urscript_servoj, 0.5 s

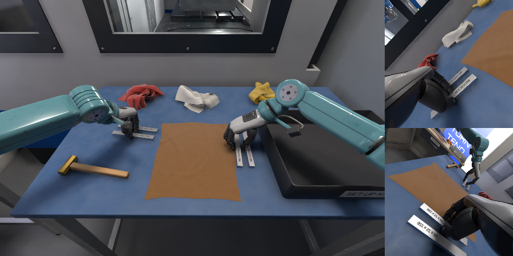R joints 79 35 -66 76 97 -69 -52, 586 -148 16, 0 0 -100, 12 99 0, 10, tips 15 33 124, 23 58 125, 4 59 124. L joints 88 43 -83 90 54 -58 44, 643 208 16, 0 1 -100, -98 18 0, 10, tips 15 -34 124, 20 -59 125, 4 -59 125. Torso joints 199. Base. Head 0 43. Camera 198 0 457, 73 0 -68, 0 -100 0
servoj([1.3857, 0.6163, -1.1525, 1.3192, 1.6953, -1.2129, -0.9048]) # right
rq_move(228) # right
set_thumb([0.015, 0.033, 0.124]) # right
set_index([0.023, 0.058, 0.125]) # right
set_middle([0.004, 0.059, 0.124]) # right
servoj([1.5301, 0.7468, -1.4511, 1.5733, 0.9346, -1.0129, 0.7739]) # left
rq_move(229) # left
set_thumb([0.015, -0.034, 0.124]) # left
set_index([0.020, -0.059, 0.125]) # left
set_middle([0.004, -0.059, 0.125]) # left
set_torso([0.199])
set_base([0.000, 0.000, 0.0000])
set_head([-0.0010, 0.7492])

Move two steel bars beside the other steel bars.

servoj([1.3859, 0.6155, -1.1523, 1.3177, 1.6953, -1.2134, -0.9061]) # right
rq_move(216) # right
set_thumb([0.016, 0.031, 0.125]) # right
set_index([0.023, 0.060, 0.125]) # right
set_middle([0.003, 0.062, 0.125]) # right
servoj([1.5293, 0.7445, -1.4517, 1.5686, 0.9368, -1.0124, 0.7716]) # left
rq_move(216) # left
set_thumb([0.015, -0.032, 0.124]) # left
set_index([0.020, -0.062, 0.125]) # left
set_middle([0.004, -0.062, 0.125]) # left
set_head([-0.0027, 0.7494])
